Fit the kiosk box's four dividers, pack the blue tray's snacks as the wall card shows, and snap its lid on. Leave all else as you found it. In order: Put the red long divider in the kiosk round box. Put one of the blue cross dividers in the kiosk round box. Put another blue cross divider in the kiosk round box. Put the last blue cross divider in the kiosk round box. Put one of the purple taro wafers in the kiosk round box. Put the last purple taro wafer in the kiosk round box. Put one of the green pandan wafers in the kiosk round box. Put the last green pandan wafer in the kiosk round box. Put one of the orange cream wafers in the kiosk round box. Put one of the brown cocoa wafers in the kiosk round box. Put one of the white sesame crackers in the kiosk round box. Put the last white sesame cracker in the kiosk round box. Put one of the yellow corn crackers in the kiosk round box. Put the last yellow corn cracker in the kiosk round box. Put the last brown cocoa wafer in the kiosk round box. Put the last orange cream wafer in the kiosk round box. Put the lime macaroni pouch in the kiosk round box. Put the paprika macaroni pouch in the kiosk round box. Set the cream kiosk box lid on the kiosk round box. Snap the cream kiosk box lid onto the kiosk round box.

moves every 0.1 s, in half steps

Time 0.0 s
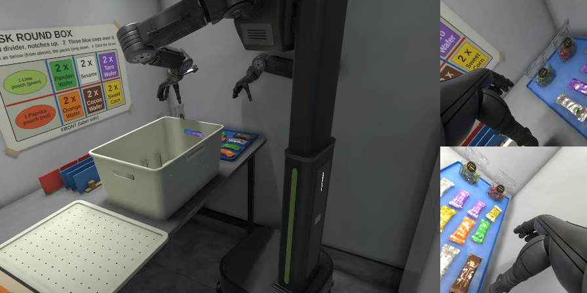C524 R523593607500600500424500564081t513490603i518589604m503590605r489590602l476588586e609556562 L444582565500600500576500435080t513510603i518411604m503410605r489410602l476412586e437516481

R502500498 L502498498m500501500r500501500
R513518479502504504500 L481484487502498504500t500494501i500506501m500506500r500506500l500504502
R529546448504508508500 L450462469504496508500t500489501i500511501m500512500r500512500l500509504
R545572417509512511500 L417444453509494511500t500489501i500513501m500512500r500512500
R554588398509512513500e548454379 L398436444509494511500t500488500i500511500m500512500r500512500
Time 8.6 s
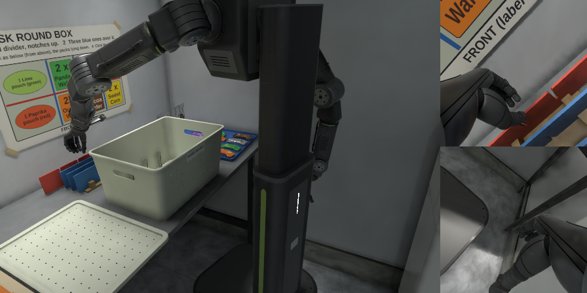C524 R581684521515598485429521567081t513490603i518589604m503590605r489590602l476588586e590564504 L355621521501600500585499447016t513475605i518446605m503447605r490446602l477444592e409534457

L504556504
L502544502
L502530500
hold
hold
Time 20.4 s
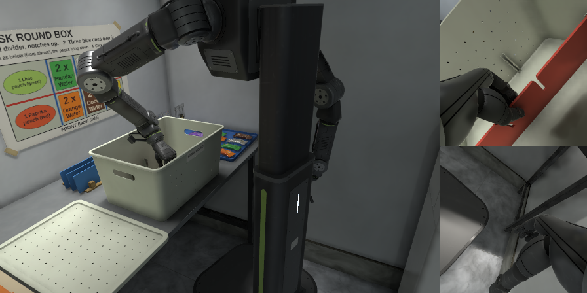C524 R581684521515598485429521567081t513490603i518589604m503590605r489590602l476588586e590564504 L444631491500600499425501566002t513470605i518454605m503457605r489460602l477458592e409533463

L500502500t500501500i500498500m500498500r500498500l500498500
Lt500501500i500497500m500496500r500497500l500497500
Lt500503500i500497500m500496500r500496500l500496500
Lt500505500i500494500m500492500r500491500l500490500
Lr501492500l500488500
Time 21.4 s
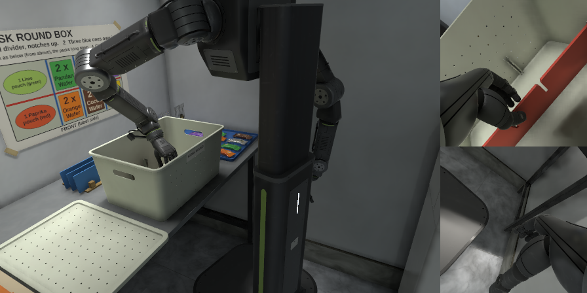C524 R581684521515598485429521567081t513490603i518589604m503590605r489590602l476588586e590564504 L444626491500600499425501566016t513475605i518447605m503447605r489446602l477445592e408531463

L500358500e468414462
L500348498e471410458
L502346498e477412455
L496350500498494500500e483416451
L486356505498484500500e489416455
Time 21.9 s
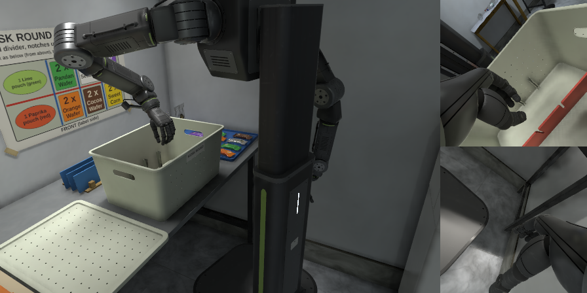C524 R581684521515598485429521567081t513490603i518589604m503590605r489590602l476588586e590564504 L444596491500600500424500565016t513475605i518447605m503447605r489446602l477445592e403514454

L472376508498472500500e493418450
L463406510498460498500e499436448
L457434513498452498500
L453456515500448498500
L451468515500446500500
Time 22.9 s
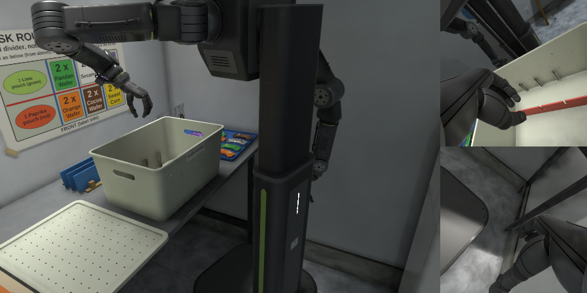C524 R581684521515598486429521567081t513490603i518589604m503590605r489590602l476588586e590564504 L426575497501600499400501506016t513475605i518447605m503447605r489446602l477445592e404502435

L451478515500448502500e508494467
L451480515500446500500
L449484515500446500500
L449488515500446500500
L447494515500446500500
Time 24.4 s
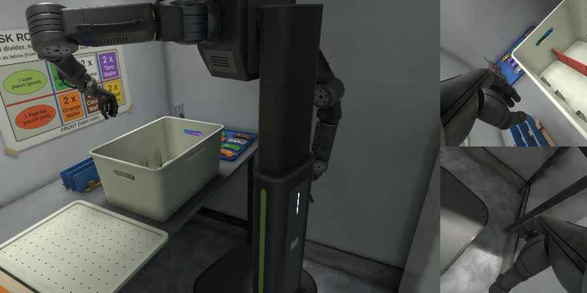C524 R581684521515598485429521567081t513490603i518589604m503590605r489590602l476588586e590564504 L396579506501600500449500414016t513475605i518447605m503447605r489446602l477445592e407503426

L461536512500446500500
L461536512500446500500
L463536512502446502500
L463536512500446502500
L465536512500448502500e499510508
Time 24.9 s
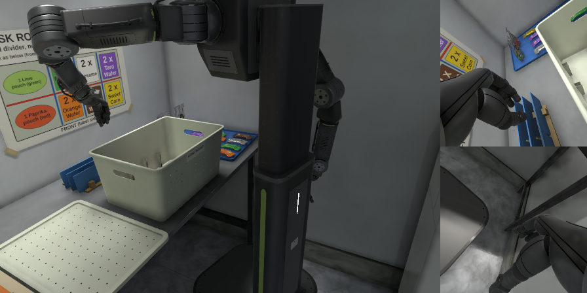C524 R581684521515598486429521567081t513490603i518589604m503590605r489590602l476588586e590564504 L388587508501600500484500401016t513475605i518447605m503447605r489446602l477445592e406505427

L465536512500448502500e497516512
L465536512500448502500e497518512
L465536512500446502500e495520518
L465536512502446502500e495520518
L465534512502446502500e495522520
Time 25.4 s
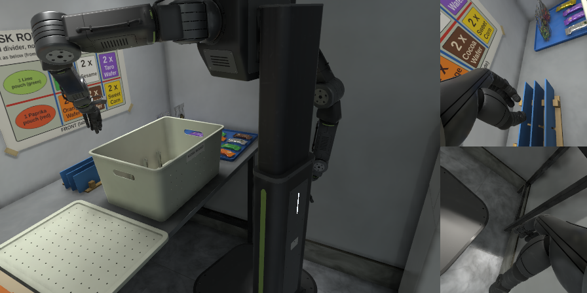C524 R581684521515598486429521567081t513490603i518589604m503590605r489590602l476588586e590564504 L380594510501600500520499402016t513475605i518447605m503447605r489446602l477445592e406508430

L465536512502448502500
L463536514500448502500
L461536514500446502500
L461538514500446502500
L461538512500446502500
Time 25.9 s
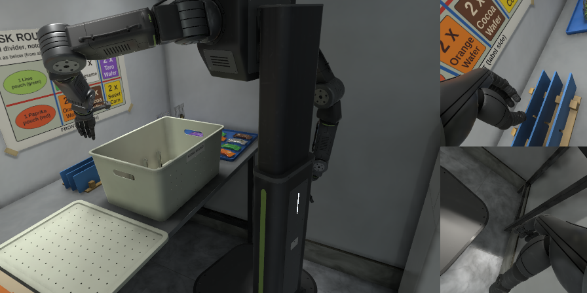C524 R581684521515598486429521567081t513490603i518589604m503590605r489590602l476588586e590564504 L373602513501600500553499416016t513475605i518447605m503447605r489446602l477445592e405514434

L461538512500446502500
L459540513500446502500
L459544515500446502500
L457550515500446502500
L465544512500454502500
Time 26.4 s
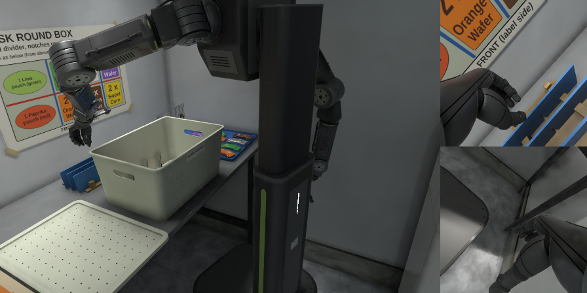C524 R581684521515598486429521567081t513490603i518589604m503590605r489590602l476588586e590564504 L364610515501600500580499440016t513475605i518447605m503447605r489446602l477445592e406524442

L478530507
hold
hold
hold
L502498500498500502500
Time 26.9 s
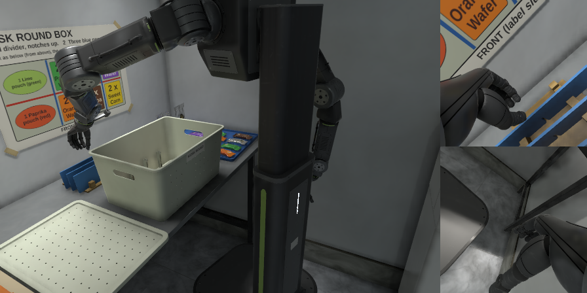C524 R581684521515598486429521567081t513490603i518589604m503590605r489590602l476588586e590564504 L362613516500600500585500448016t513475605i518447605m503447605r489446602l477445592e407528445

hold
hold
hold
L493528488
L489556477
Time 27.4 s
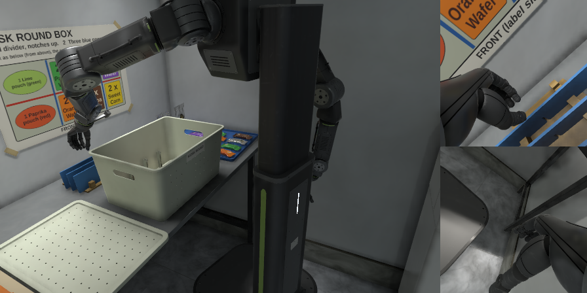C524 R581684521515598485429521567081t513490603i518589604m503590605r489590602l476588586e590564504 L362615515500600499585500448016t513475605i518447605m503447605r489446602l477445592e407528446

L488572473e511534521
L493568478
L497556488
L500544496
L502530500
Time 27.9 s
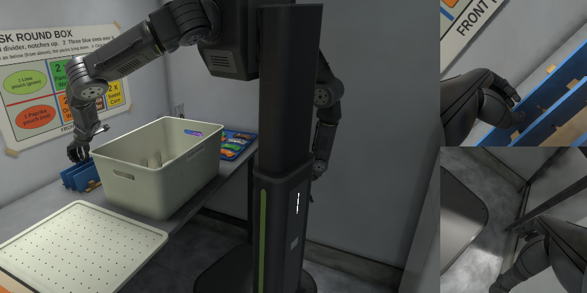C524 R581684521515598486429521567081t513490603i518589604m503590605r489590602l476588586e590564504 L360627512500600500585500448016t513475605i518447605m503447605r489446602l477445592e409534450

hold
hold
Lt500496499i500502500m500502500r500503500l500504500
Lt500494499i500504500m500504500r500505500l500506500
Lt500494500i500504500r500505500l500506500
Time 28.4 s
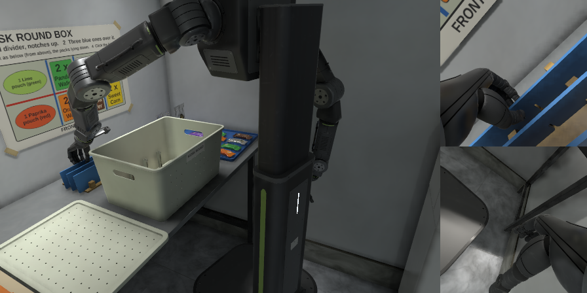C524 R581684521515598485429521567081t513490603i518589604m503590605r489590602l476588586e590564504 L360629512500600500585500448009t513471604i518449605m503449605r489449602l477449592e410536451

Li500504500m500504500r500505500l500506499
Lt500497500i500504500m500504500r500505500l500506500
Lt500496500i500505500m500504500r500505500l500505500
Lt500496500i500505500m500504500r500505500l500503500
Lt499500500i500502500m500505500
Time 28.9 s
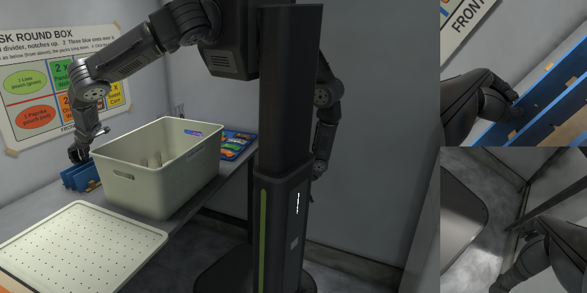C524 R581684521515598485429521567081t513490603i518589604m503590605r489590602l476588586e590564504 L360629512500600500585500448001t513468605i518454606m503455605r489456602l477456592e410536451

Lt500497499i500502499m501500500r500504500l500502500
Lt501492497i500503498
Li500502499m500499499
Lt501491497i500503499m500501499l500501500
Lt500493498r501503499
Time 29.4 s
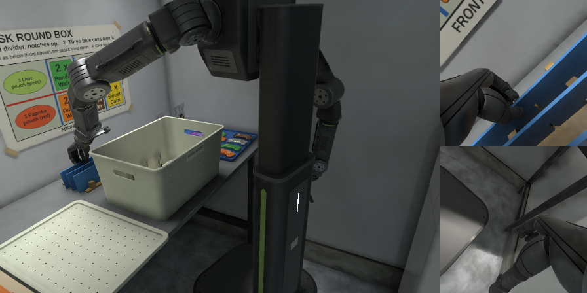C524 R581684521515598485429521567081t513490603i518589604m503590605r489590602l476588586e590564504 L360629512500600499585500448001t513468604i518454605m503454605r489457603l476458592e410536451

hold
hold
L502478500m500501500
L502456500
L500424500
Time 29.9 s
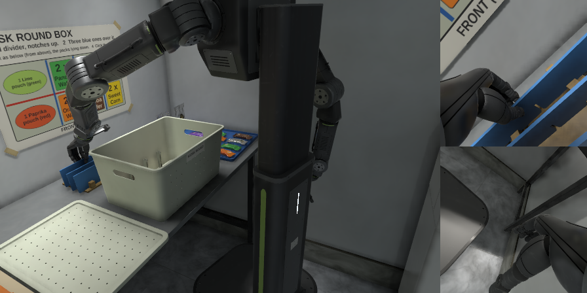C524 R581684521515598485429521567081t513490603i518589604m503590605r489590602l476588586e590564504 L360625512500600499585500448001t513468605i518454605m504455605r489457603l476458592e409535450

L500402500
L502388500e479434455
L504386500e483432455
L504414500
L504448500
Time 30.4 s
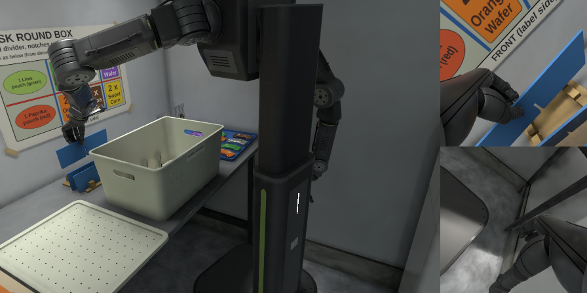C524 R581684521515598485429521567081t513490603i518589604m503590605r489590602l476588586e590564504 L360606512499600500585500448001t513468605i518454606m504455605r489459603l477458592e406523441

hold
hold
hold
hold
L502450500
